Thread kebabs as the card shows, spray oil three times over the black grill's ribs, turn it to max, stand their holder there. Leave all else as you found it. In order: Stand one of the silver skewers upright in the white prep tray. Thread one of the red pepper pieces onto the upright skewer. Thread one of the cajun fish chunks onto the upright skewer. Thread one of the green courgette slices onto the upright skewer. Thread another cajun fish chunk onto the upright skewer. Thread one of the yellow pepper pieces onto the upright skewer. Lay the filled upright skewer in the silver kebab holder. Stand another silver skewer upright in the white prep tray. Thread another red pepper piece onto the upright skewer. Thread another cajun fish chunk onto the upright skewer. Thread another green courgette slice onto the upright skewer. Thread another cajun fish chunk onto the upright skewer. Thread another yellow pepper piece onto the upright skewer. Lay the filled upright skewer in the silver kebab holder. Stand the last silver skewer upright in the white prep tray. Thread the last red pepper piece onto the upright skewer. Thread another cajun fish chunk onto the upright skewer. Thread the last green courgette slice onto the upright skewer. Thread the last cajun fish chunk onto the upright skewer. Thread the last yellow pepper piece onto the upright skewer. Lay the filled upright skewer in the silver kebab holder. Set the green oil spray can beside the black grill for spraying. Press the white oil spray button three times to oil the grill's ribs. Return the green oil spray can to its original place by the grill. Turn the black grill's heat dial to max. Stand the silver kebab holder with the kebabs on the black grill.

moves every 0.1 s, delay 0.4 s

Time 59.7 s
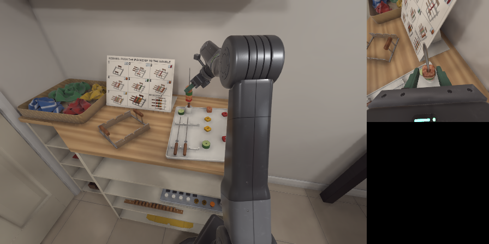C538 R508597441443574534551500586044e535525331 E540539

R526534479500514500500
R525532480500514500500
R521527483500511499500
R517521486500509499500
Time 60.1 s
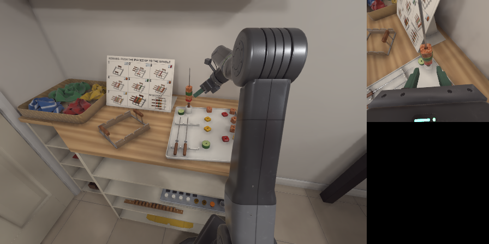C538 R521601433446574539559500581044e539521324 E540539

R512515490500507500500
R508509493500504500500
R504504496
hold
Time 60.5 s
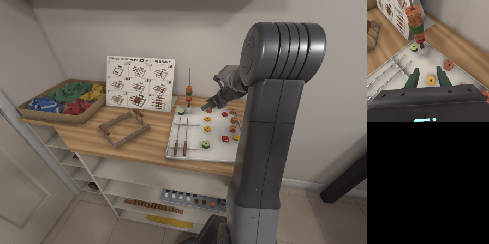C538 R531616425455574549574500568044e541519320 E540539

hold
hold
hold
R498507501500504500500
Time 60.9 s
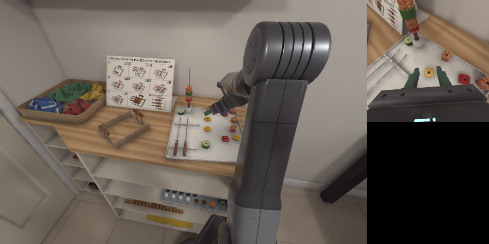C538 R535621422458574552578500563044e542519320 E540539

R497515504500507500500
R497520504500505500500
R498521502500503500500
R500517500500502500500
R500511499
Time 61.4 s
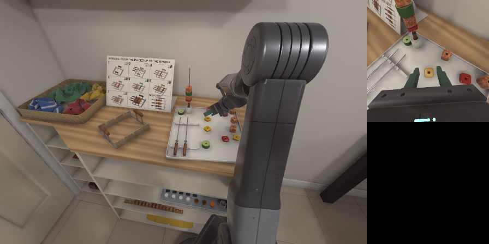C538 R534623423460574554580500559044e541519320 E540539

hold
R500500499
hold
R501499499500500500478
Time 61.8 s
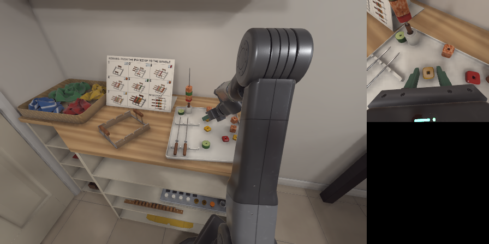C538 R534632424463575555583500556044e541522325 E540539

hold
hold
hold
hold
hold
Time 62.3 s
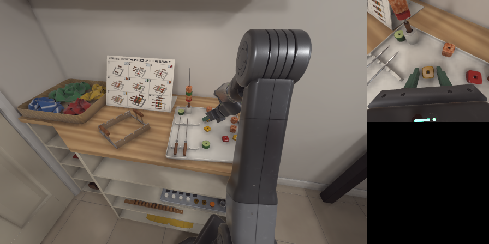C538 R534632424463575555583500556044e541522326 E540539

hold
R500499498500500500490
hold
hold
R500499499
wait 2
R500487499
R500474499
R499461499501499500500
R497453501501498500500
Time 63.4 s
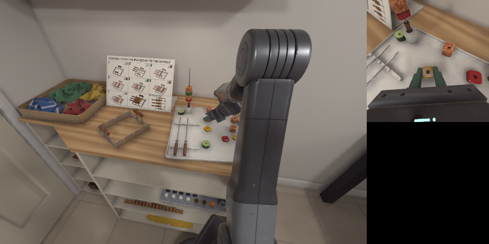C538 R534632424463575555583500556028e541522326 E540539

R494449503500495500500
R490449505500491500500
R487450507500489500500
R486451508500489500500
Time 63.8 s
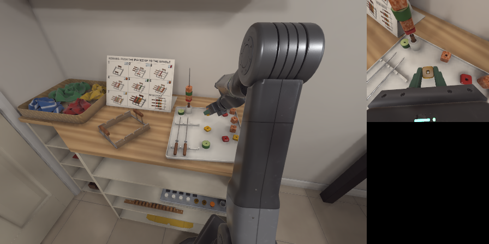C538 R533620424462574555582500557028e540519320 E540539

R486450508500489501500
R487450508500488501500
R487450508500488500500
R486451508501489500500
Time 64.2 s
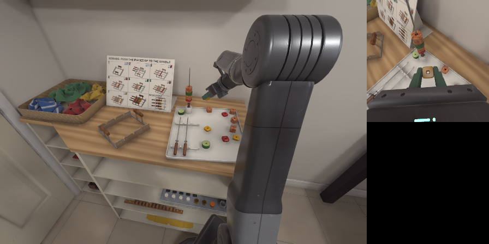C538 R529597427455575549574500567028e539516314 E540539

R483453510501489501500
R480459512500490501500
R475478516500494500500
R471496518500497500500
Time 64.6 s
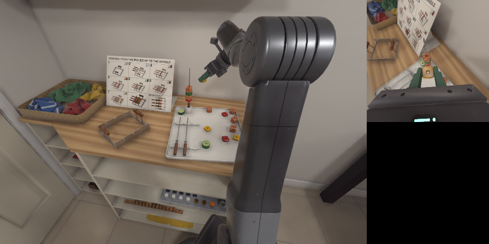C538 R522575431448575541561500579028e539517315 E540539

R476503515
R485503509
R494501503
hold
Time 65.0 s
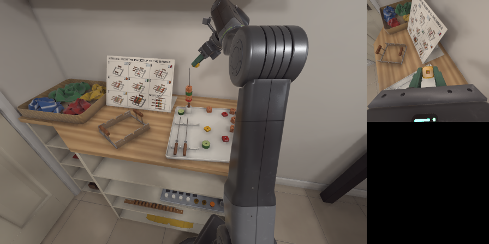C538 R513562438443575534551500586028e537520323 E540539

hold
hold
R500501498
R501503498
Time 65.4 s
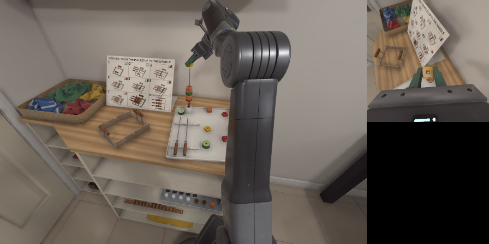C538 R507563442443575534551500586028e534523328 E540539

R501505498
R500508498
R500513499
R500518499
R500527498
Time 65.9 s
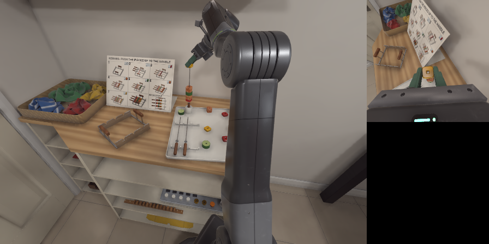C538 R507565441443575534551500586028e534523328 E540539

R500534498
R501535499
R501532499
R500524498
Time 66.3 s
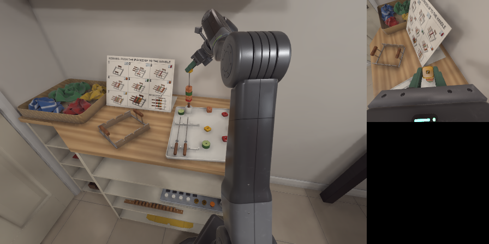C538 R507572442443575534551500586028e534523328 E540539

R500515498500500500516
R500506498
hold
R500499498
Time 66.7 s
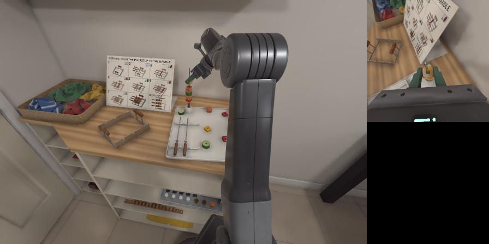C538 R507587442443575534551500586028e534524330 E540539

hold
hold
hold
hold
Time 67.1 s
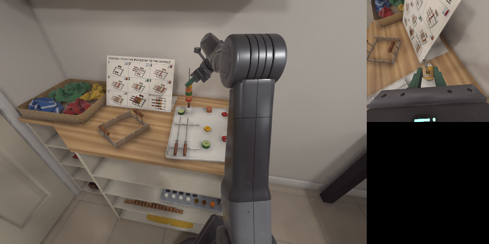C538 R507590441443575534551500586037e534525330 E540539

hold
R509498494501500500485
R518499489501500501500
R526504484502499505500
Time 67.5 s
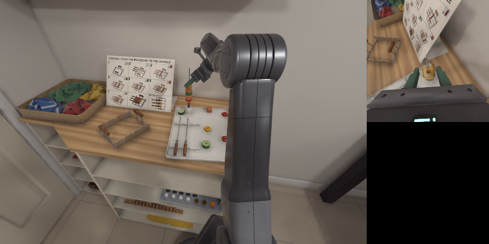C538 R507590441443575534551500586044e534525330 E540539

R529513484504496509500
R523526489507493516500
R514538496510491521500
R510541500511492522500
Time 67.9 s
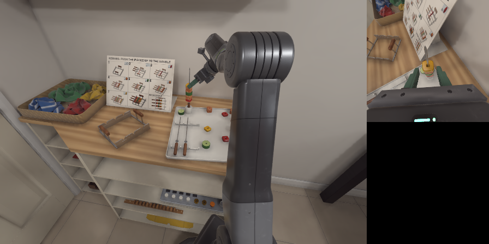C538 R512590439441573534551500586044e536523328 E540539

R507539500510493520500
R498532502507495514500
R489525503503497506500
R488517502
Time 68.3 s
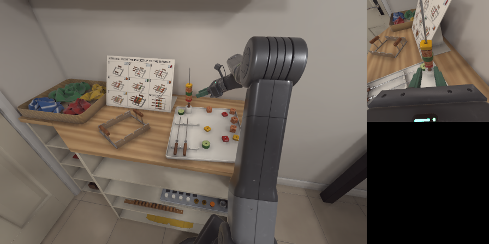C538 R521604435422551535541501591029e546526333 E540539

R492511502
R496505500
hold
hold
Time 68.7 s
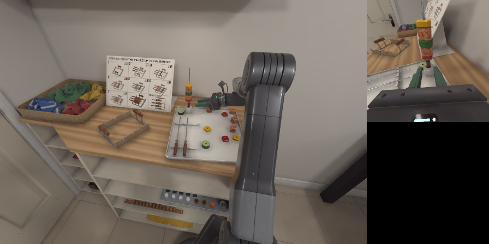C538 R519617437412534533535500594029e552537345 E540539

hold
hold
R493501502500500501500
R486502505
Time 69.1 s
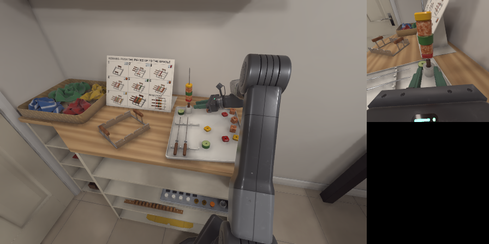C538 R517620437412535533535500594029e552539347 E540539

R481503506
R480502506
R484501505
R490500503
R495499501
hold
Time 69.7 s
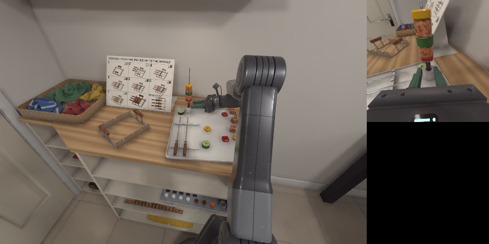C538 R512621439412534533535500594029e549540349 E540539

hold
R501499498500500500470
hold
hold
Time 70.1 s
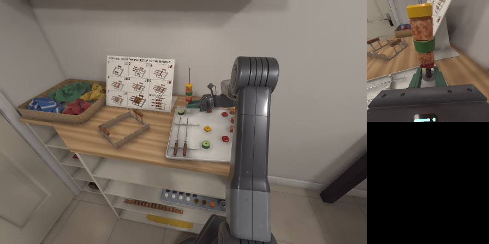C538 R507621441412534533535500594029e547541350 E540539

hold
hold
hold
hold
hold
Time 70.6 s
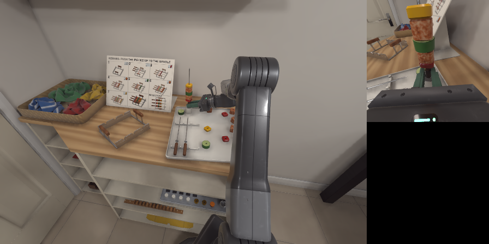C538 R507621441412534533535500594013e547541350 E540539

R500489498
R500478498
R500470497
R499468495
R497470483500500500500
R495476469
R492480458
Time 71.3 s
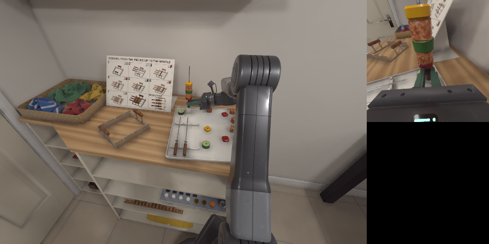C538 R507617441412534533535500594013e546539348 E540539

R489483454500497498500
R481489460499490491500
R473495471498482483500
R469501485498476477500
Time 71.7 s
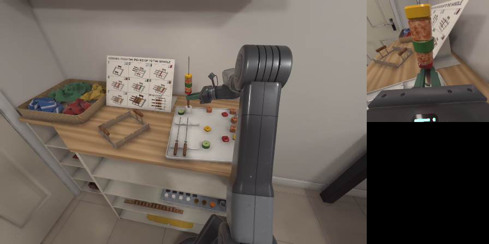C538 R506605434412534533536500593013e545530338 E540539

R468505495499472473500
R468506500501471473500
R469505501503471474500
R469504502506470475500
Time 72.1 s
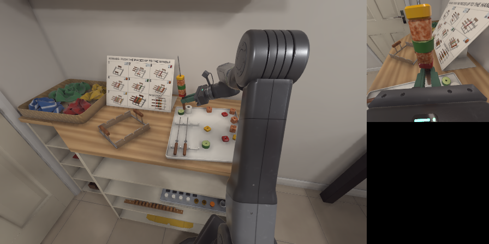C538 R498600418414546521522497598013e539522327 E540539

R468503503509469477500
R468503505512469479500
R467503506514469481500
R465502507515468483500
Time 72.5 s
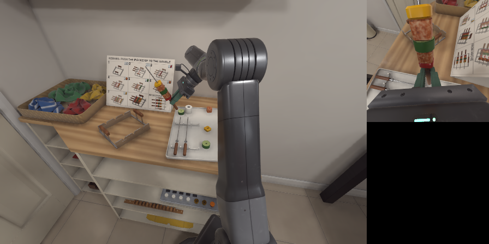C538 R484603417438578488476496597013e526528335 E540539

R464502509516467486500
R462502510517466489500
R461501511518466492500
R459501511517465495500
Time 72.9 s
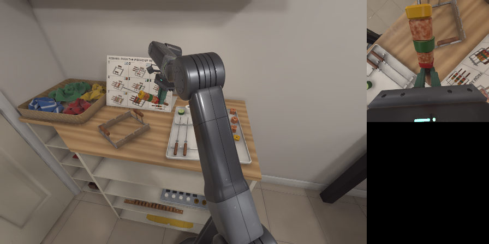C538 R470605420476596483433497574013e508537340 E540539

R457500511516464498500
R454501511515463500500
R453500510513463502500
R453500509510463503500
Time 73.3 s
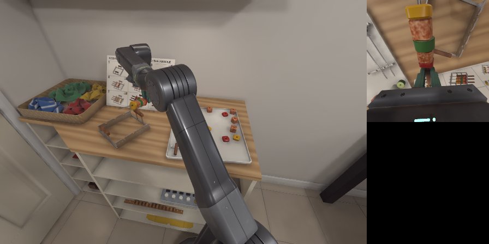C538 R453606425499600502405498530013e493544339 E540539

R455502508507464504500
R460506506505467504500
R468512503504472503500
R484520499502483503500
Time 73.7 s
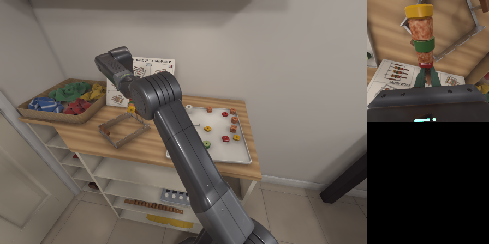C538 R432606430493597523404500473013e484548336 E540539

R499525495500494502500
R506521495
R505514496500500500500
R503507498
